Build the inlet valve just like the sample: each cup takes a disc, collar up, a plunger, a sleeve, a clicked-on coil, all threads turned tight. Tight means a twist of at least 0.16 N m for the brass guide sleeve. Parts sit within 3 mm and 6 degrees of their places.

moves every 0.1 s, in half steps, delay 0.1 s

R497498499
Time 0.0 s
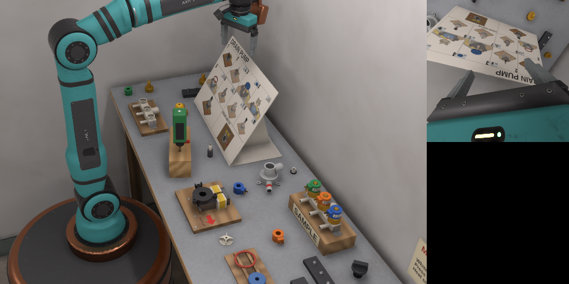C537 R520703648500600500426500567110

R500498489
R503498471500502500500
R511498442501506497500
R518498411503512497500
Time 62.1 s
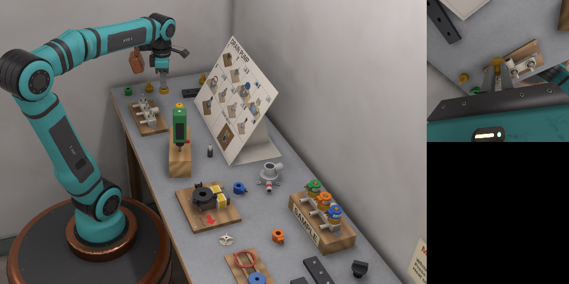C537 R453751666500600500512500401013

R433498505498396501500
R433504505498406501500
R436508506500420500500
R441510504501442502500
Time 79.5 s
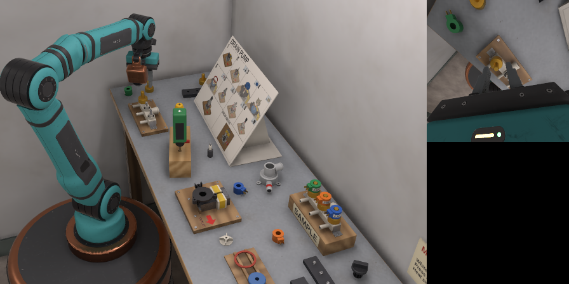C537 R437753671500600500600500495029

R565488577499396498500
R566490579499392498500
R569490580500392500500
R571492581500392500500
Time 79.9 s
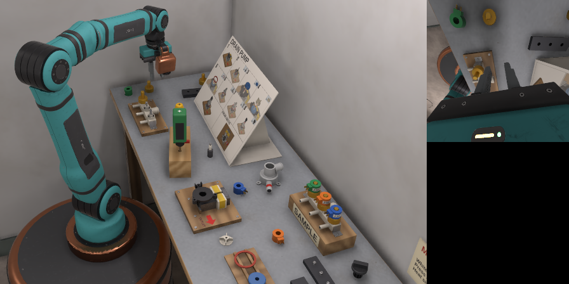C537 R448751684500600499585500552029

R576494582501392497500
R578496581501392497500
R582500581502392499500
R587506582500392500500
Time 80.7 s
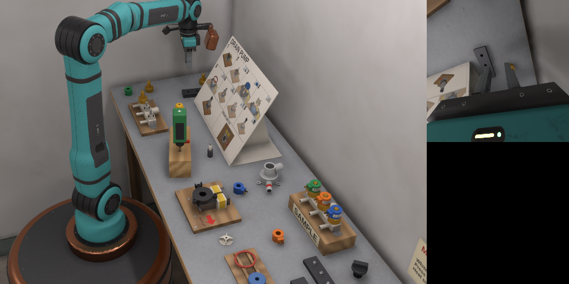C537 R477754713500600500476500597029

R567546544500456500500
R549540530500476500500
R527526515
R513512506
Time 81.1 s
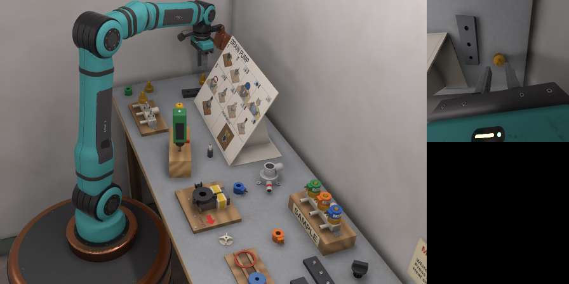C537 R489762721500600499452500588029

R503502501502500499500
hold
hold
R498518501
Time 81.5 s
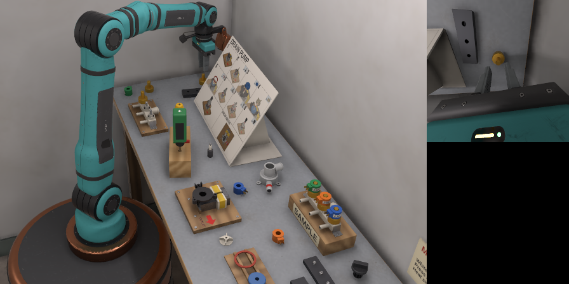C537 R490763721500600500451500587029

R499538503
R498552501
R500554500
R499542498
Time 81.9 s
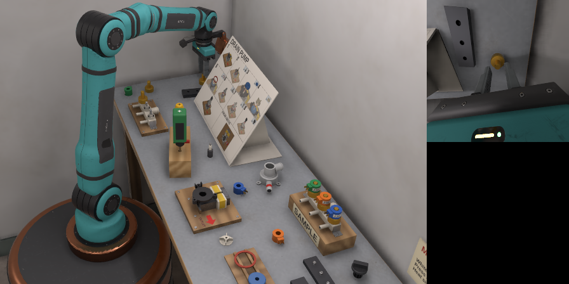C537 R490769722500600500451500587029

R499528498
hold
hold
hold
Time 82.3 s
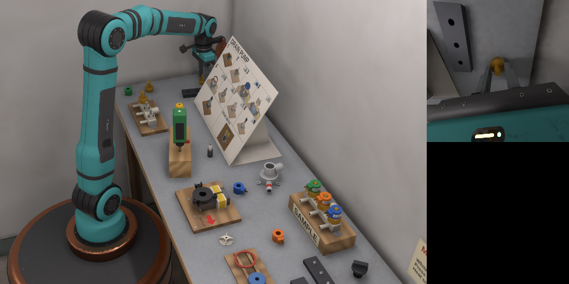C537 R490774722500600500451500587029

R499498498500500500471
hold
hold
hold
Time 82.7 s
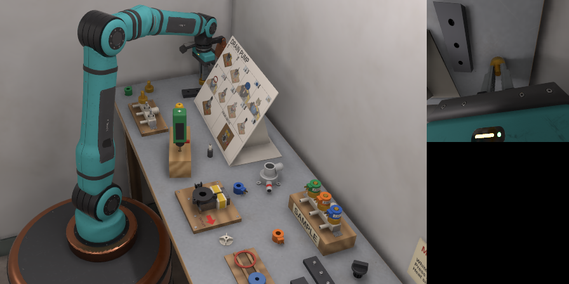C537 R490774722500600500451500587013

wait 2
R499480498
R498458494500496500500
R493428477500482500500
R487408456500464500500
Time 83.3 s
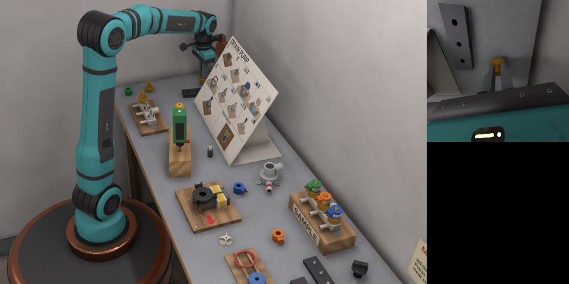C537 R490770721500600500450500587013

R477402436500438500500
R467408423500416500500
R459426419500402500500
R455444421500396500500
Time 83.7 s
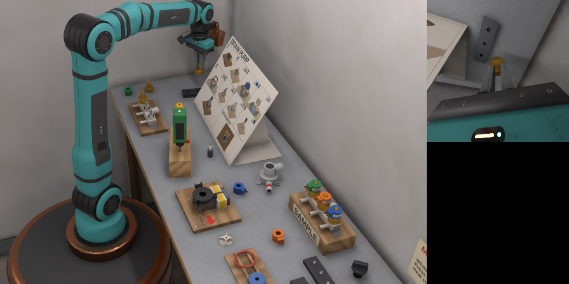C537 R486755711500600500422500562013

R453460426500394500500
R453470431500392500500
R452480433500390500500
R450486434498390501500
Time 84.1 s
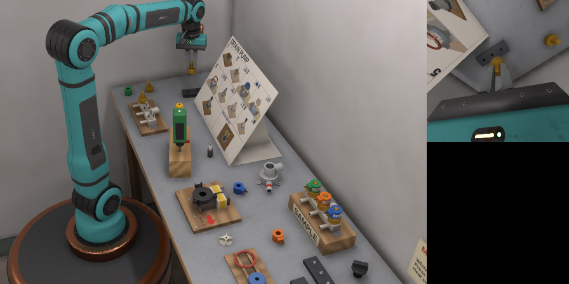C537 R478748698500600501400500504013

R448490435498390501500
R449494437498392501500
R449498437500392500500
R449500437500392500500
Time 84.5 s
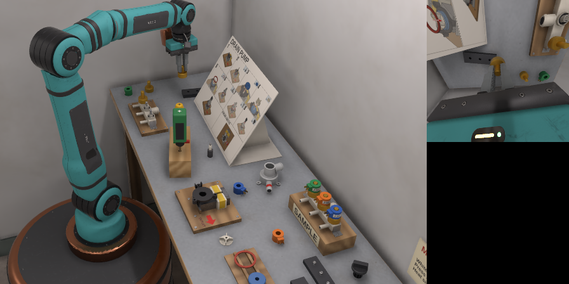C537 R469747688500600500418500442013

R446500435500390500500
R446502435498390501500
R444504434498390501500
R441506433498392501500
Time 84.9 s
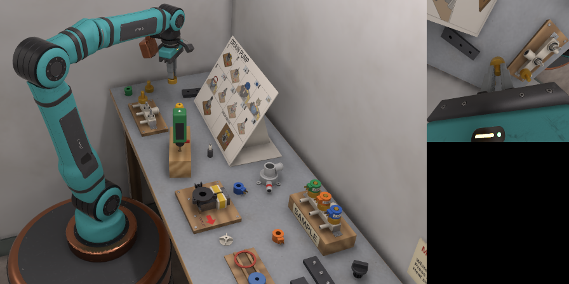C537 R460748677500600500470500405013

R435510429500392500500
R432512426500394500500
R430514427500408500500
R431516431498426501500
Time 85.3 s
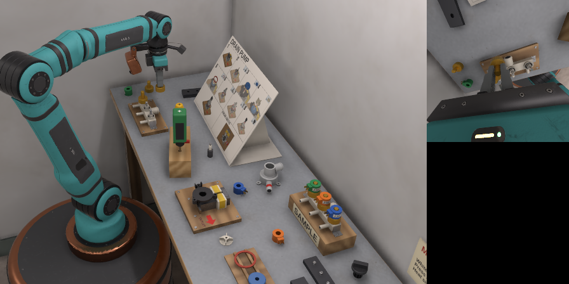C537 R449750665500600501533500406013

R440516442498452501500
R454514456498472501500
R473508474
R487504488500496500500
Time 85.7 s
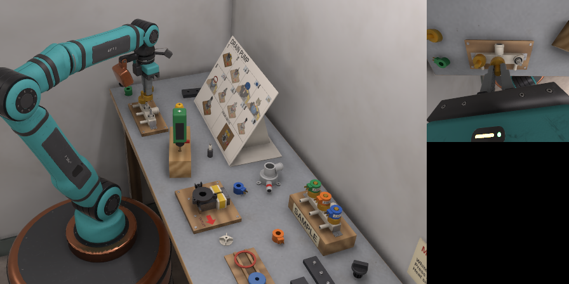C537 R440753655500600500558500419013

hold
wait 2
R499500498
R499504498
R499516498
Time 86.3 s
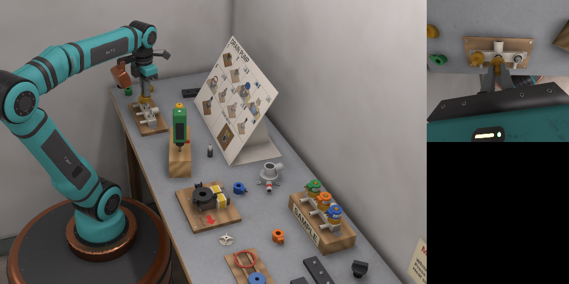C537 R439753655500600500559500419013

R499528498
R499532498
R500530500
R500524500
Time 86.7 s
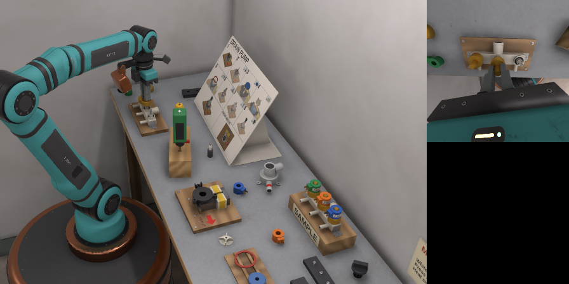C537 R439758654500600500559500419013

R500520500
R499516498
R499514498
hold
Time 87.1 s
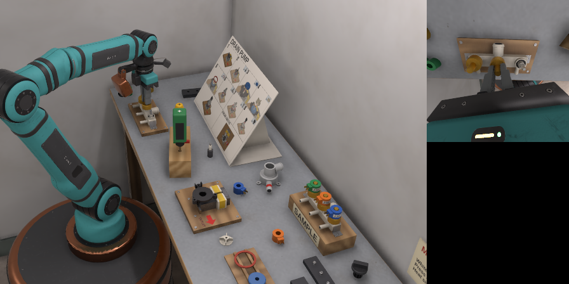C537 R439762655500600500559500419013

hold
hold
R500502500500534500500
R500502500500568500500
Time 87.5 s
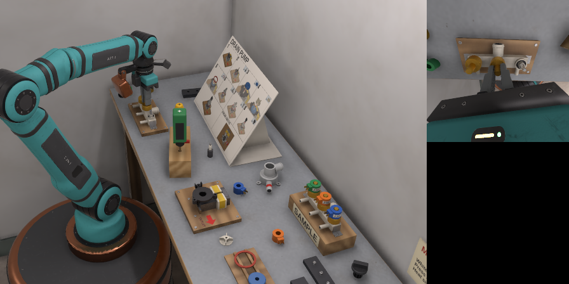C537 R439762654500600500558500419013

R500502500500604500500
R500502500500622500500
R500502500500632500500
R500502500500636500500
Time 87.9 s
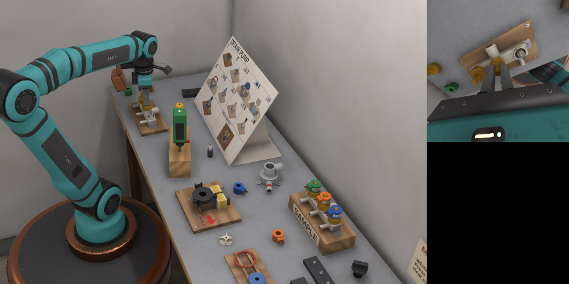C537 R439762655500600500503500400013

R499502498502638499500
R499502498502638499500
R499502498500638500500
R499502498500638500500
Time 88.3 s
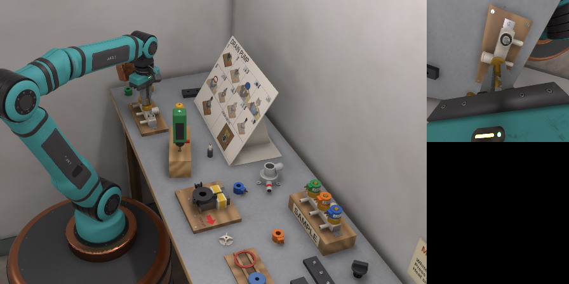C537 R439763655500600500430500429013

R499502498500638500500
R499502498500638500500
R499502498500638500500
R499502498500638500500
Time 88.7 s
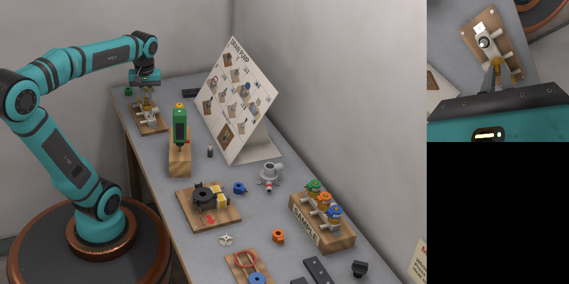C537 R439763655500600500400500502013

R497502499500638500500
R497502499500638500500
R497502499500638500500
R497502499500638500500
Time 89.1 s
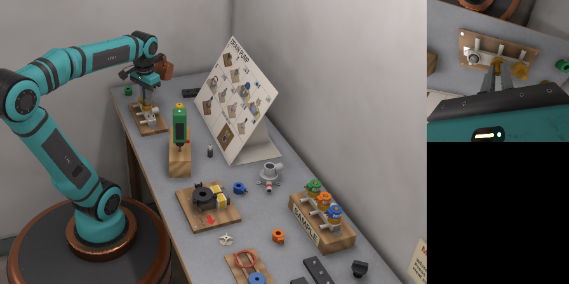C537 R439763655500600500432500574013

R497502499500638500500
R497502499500638500500
R497502499500638500500
R497502499500638500500
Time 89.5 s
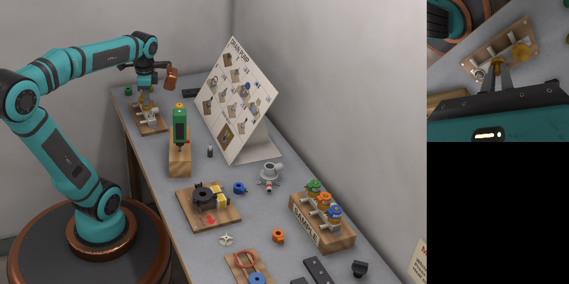C537 R439763655500600500507500600013

R497502499500638500500
R497502499500638500500
R497502499500636500500
R498502501500636500500
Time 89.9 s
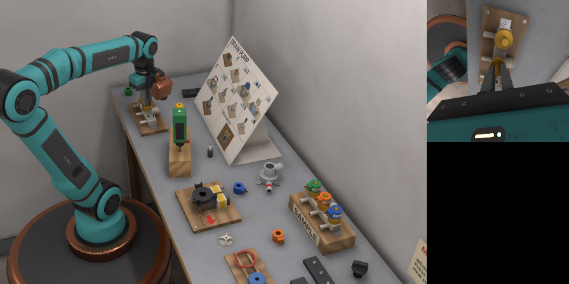C537 R439763654500600500577500564013

R498502501500636500500
R498502501500628500500
R498502501500616500510
R498502501500582500509
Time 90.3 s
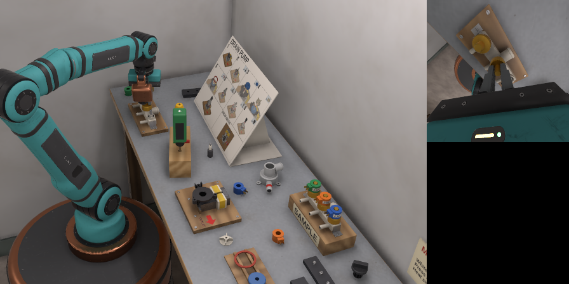C537 R439763654500600500600500492013

hold
R499498498500516500500
R499498498500502500500
R499498498500474500500
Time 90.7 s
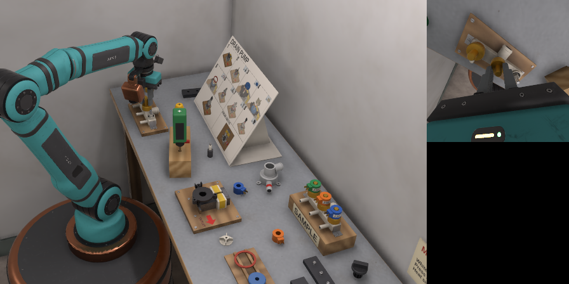C537 R439763655500600500594500465022

R500498500500438500500
R500498500500402500500
R500498500500378500500
R497498499500366500500
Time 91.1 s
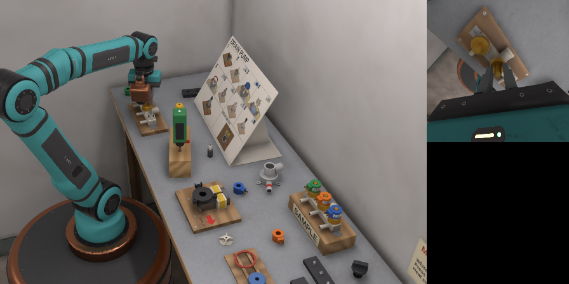C537 R439763655500600500600500502022

R497498499500360500500
R499498498500360500500
R499498498500360500500
R500498500500360500500
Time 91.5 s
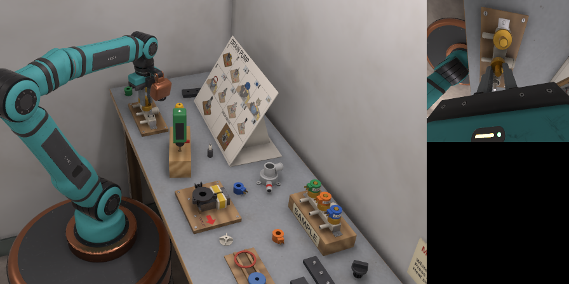C537 R439763655500600500566500575022

R500498500502358499500
R500498500502358499500
R499498498502360499500
R497498499500360500500
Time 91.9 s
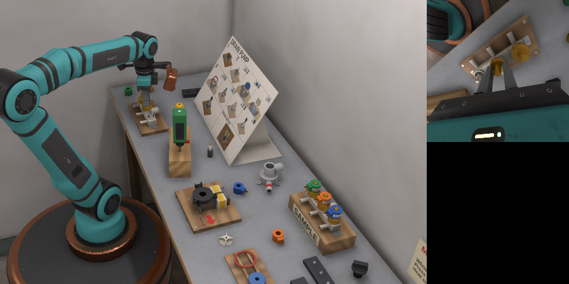C537 R439763655500600500489500599022

R497498499500360500500
R499498498500358500500
R499498498500360500500
R499498498500360500500
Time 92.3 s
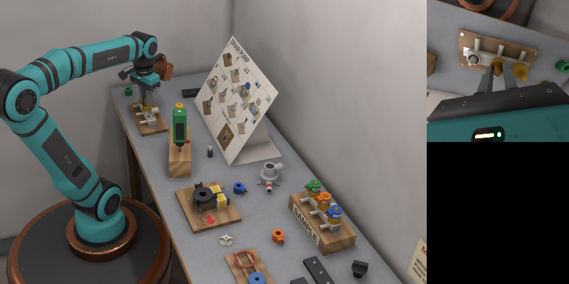C537 R439763655500600500419500558022

R500498500500360500500
R500498500500358500500
R500498500500358500500
R499498498500360500500
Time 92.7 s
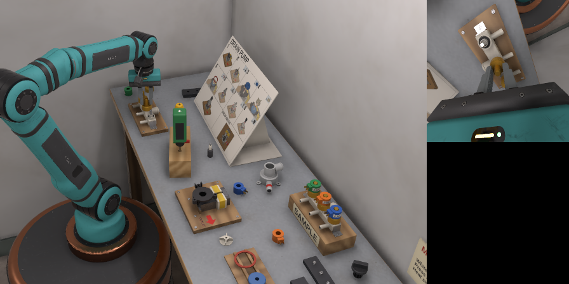C537 R439763655500600500402500479022

R499498498500360500500
R499498498500360500500
R500498500500358500500
R500498500500358500500
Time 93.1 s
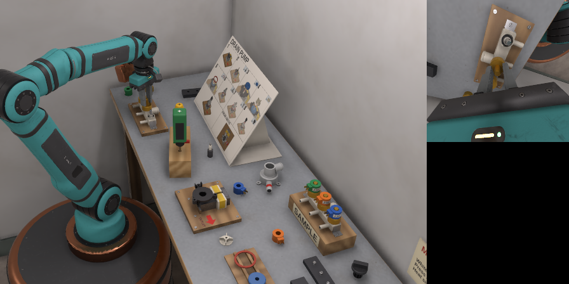C537 R439763654501600500450500413022

R500498500498360501500
R498498501498360501500
R498498501498368501500
R499498498500378500478
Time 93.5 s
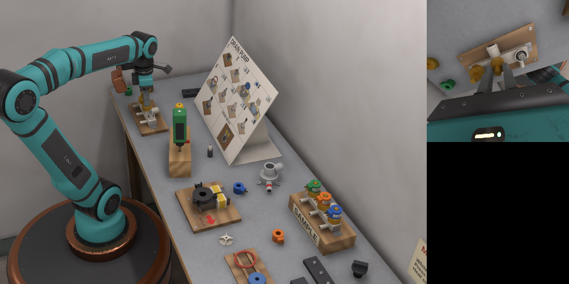C537 R439763655500600500540500408022

R499498498500410500500
R499498498500450500500
R498498501500480500500
hold
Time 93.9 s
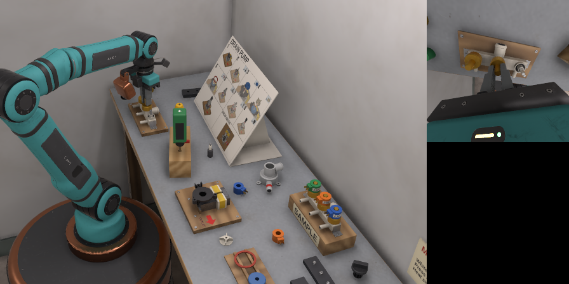C537 R439763655500600500572500430013

hold
hold
R500498500500534500500
R500498500500572500500
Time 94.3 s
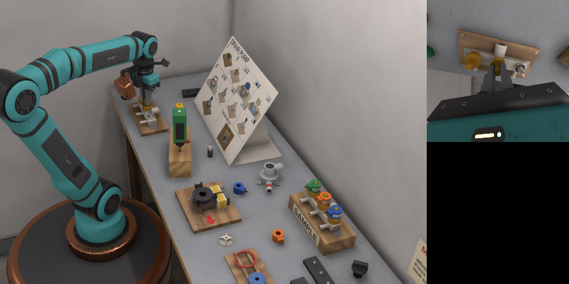C537 R439763655500600500572500431013

R500498500500608500500
R500498500500626500500
R497498499500636500500
R497498499500640500500
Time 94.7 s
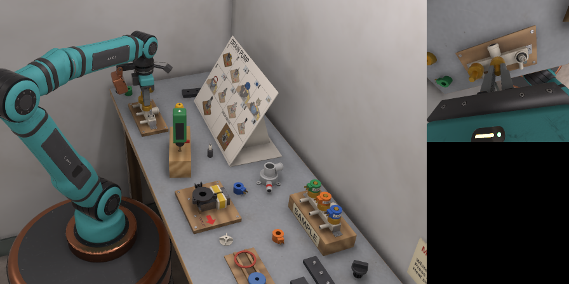C537 R439763655500600500519500402013

R499498498500640500500
R499498498500640500500
R499498498500640500500
R499498498500640500500
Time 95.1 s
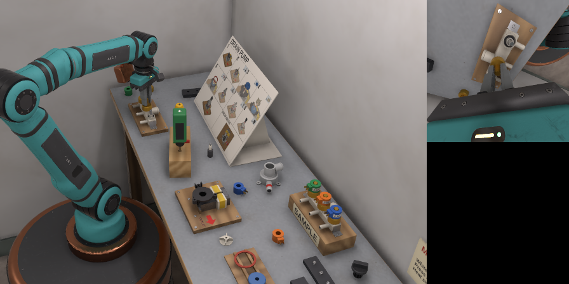C537 R439763655500600500440500420013

R499498498500642500500
R497498499500642500500
R497498499500642500500
R497498499500640500500
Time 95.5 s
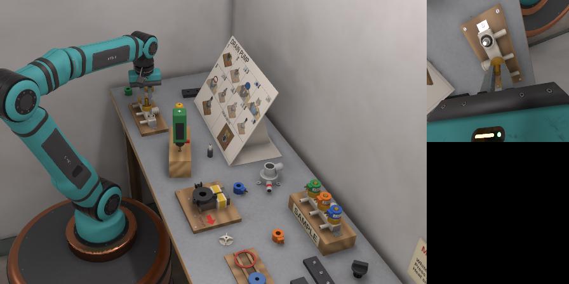C537 R439763655500600500400500491013

R497498499500640500500
R497498499500640500500
R497498499500642500500
R497498499500642500500
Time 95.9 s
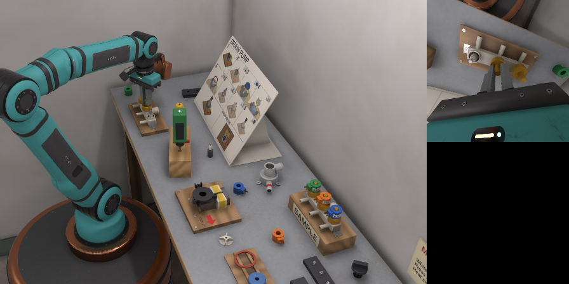C537 R439763655500600500426500568013

R497498499500642500500
R497498499500640500500
R497498499500640500500
R497498499500640500500
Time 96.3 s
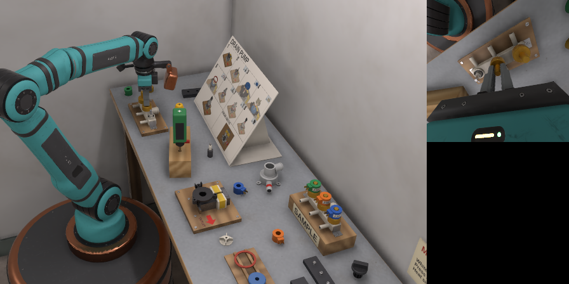C537 R439763655500600500501500600013

R497498499500642500500
R497498499500642500500
R497498499500640500500
R497498499500640500500
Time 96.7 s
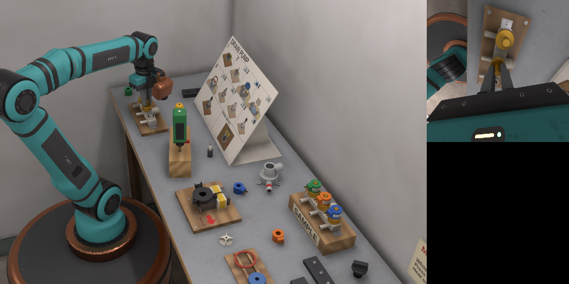C537 R439763654500600500575500566013

R497498499500640500500
R498498501500632500500
R498498501500616500532
R498498501500582500500
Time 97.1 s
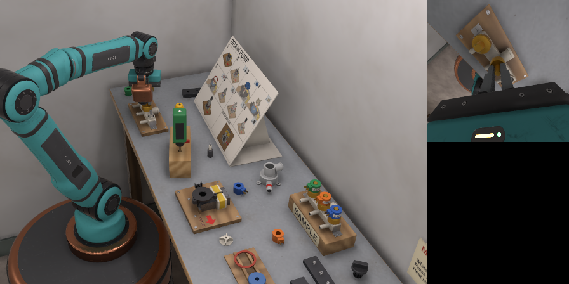C537 R439763654500600500599500484013

R498496501500544500500
R499498498
R499498498500502500500
R499500498500474500500
